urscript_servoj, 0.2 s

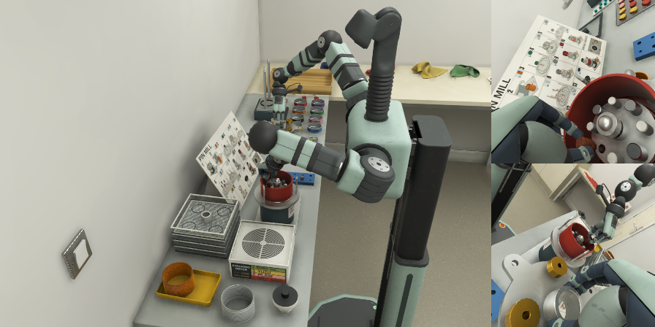R joints 147 44 -29 86 -28 -68 -113, 390 -445 271, 0 0 -100, -1 100 0, 35, tips 13 15 104, 20 62 105, 6 63 105, -9 36 47. L joints 109 -3 63 110 42 24 -27, 395 -121 195, 0 1 -100, -70 72 1, 4, tips 13 -26 104, 13 -50 105, 5 -37 55, -8 -34 49. Torso joints 818. Base. Camera 187 1135 1118, 19 -81 -55, -98 -19 -5
servoj([2.5740, 0.7683, -0.5147, 1.5085, -0.4959, -1.1849, -1.9713]) # right
rq_move(145) # right
set_thumb([0.013, 0.015, 0.104]) # right
set_index([0.020, 0.062, 0.105]) # right
set_middle([0.006, 0.063, 0.105]) # right
set_ring([-0.009, 0.036, 0.047]) # right
servoj([1.9094, -0.0523, 1.0984, 1.9202, 0.7302, 0.4262, -0.4710]) # left
rq_move(242) # left
set_thumb([0.013, -0.026, 0.104]) # left
set_index([0.013, -0.050, 0.105]) # left
set_middle([0.005, -0.037, 0.055]) # left
set_ring([-0.008, -0.034, 0.049]) # left
set_torso([0.818])
set_base([0.000, 0.000, 0.0000])

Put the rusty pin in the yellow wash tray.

servoj([2.5769, 0.7666, -0.5156, 1.5101, -0.4960, -1.1856, -1.9699]) # right
rq_move(192) # right
set_thumb([0.016, 0.045, 0.094]) # right
set_index([0.017, 0.046, 0.101]) # right
set_middle([0.005, 0.048, 0.099]) # right
servoj([1.9556, -0.0258, 1.1546, 1.9445, 0.7799, 0.3785, -0.4474]) # left
rq_move(255) # left
set_thumb([0.013, -0.033, 0.102]) # left
set_index([0.014, -0.043, 0.103]) # left
set_middle([0.005, -0.037, 0.054]) # left
set_ring([-0.008, -0.035, 0.049]) # left
set_base([0.000, 0.000, -0.0002])
